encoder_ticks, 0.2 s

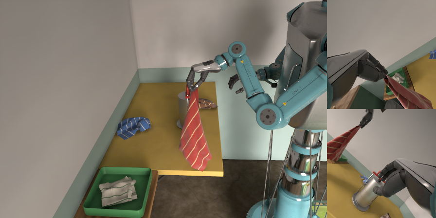R joints -34 57 -32 134 -75 -47 104, 302 -232 245, 66 10 -75, 74 11 67, 29, tips 15 25 124, 21 69 125, 4 69 125. L joints 36 0 -44 113 -29 -102 46, 503 66 394, 40 11 -91, -87 -24 -42, 0, tips 12 -43 124, 21 -47 125, 4 -50 125. Torso joints 471. Base. Camera 449 1076 865, 15 -86 -48, -99 -13 -8
1666,2697,1682,3572,1197,1516,3231,29,15,25,124,21,69,125,4,69,125,2453,2046,1543,3336,1713,892,2572,0,12,-43,124,21,-47,125,4,-50,125,471,0,0,2048

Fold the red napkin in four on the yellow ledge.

1668,2695,1681,3569,1195,1518,3232,30,15,24,124,21,69,125,4,69,125,2488,2035,1498,3285,1678,842,2645,0,17,-59,118,20,-38,120,5,-45,123,472,0,0,2048
